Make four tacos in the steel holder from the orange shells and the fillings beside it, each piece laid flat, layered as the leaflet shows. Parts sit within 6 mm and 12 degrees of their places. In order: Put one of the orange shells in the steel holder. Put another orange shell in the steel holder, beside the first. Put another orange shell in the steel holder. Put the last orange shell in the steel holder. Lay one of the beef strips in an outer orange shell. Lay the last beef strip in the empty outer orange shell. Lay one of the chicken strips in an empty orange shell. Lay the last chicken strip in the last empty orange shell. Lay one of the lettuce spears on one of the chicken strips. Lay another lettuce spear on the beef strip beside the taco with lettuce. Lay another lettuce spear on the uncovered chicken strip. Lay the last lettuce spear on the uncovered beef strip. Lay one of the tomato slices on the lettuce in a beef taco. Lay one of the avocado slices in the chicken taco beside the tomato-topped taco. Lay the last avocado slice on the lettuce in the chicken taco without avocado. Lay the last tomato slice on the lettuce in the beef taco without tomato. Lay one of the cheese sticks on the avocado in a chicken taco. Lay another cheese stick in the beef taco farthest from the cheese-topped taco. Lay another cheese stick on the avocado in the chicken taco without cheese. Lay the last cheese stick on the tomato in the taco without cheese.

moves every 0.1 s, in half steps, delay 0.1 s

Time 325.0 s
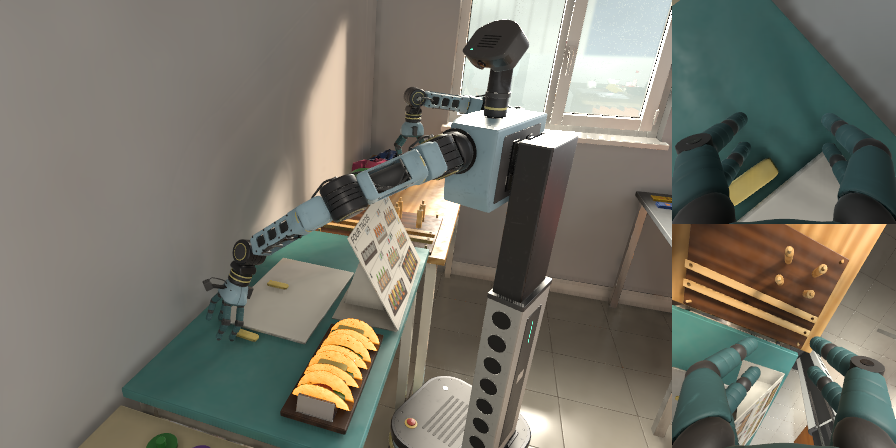C525 R573619666500600500600500507053t519465631i519535631m481535631r481465631e649576675 L424688496462590478451500587078t519548631i519453631m481453631r481557630e506595493

L504494497r500491501
L504484497r500490502
L503468499r500494501
L503440499
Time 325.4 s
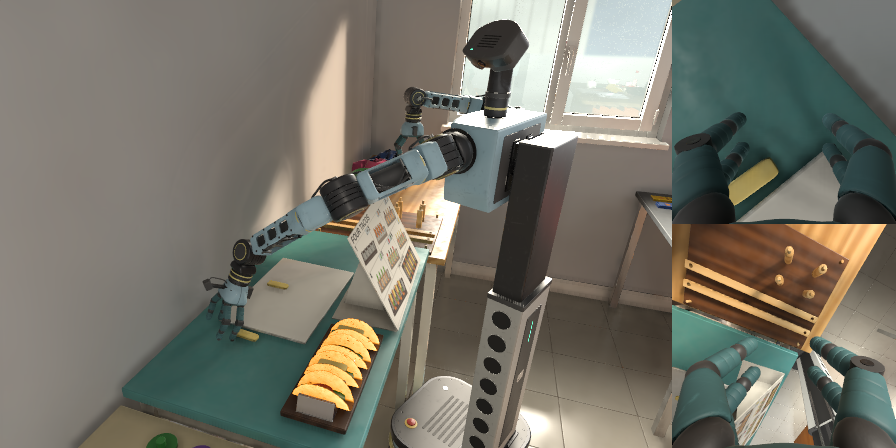C525 R573619666500600500600500507053t519465631i519535631m481535631r481465631e649576675 L424688496462590478451500587079t519548631i519453631m481452631r481550631e506593492

L502412501
L503394499
L503390499
L504408500
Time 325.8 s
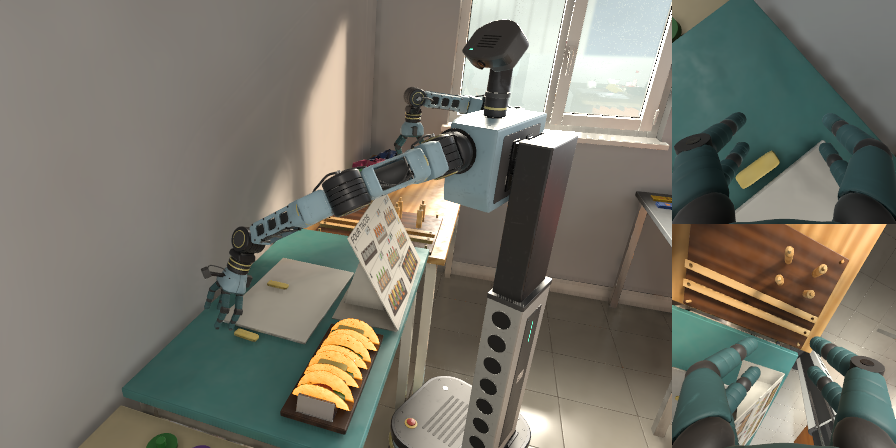C525 R573619666500600500600500507053t519465631i519535631m481535631r481465631e649576675 L424675496462590478451500587079t519548631i519453631m481452631r481549631e509587485

L503432499
L502460501
hold
hold
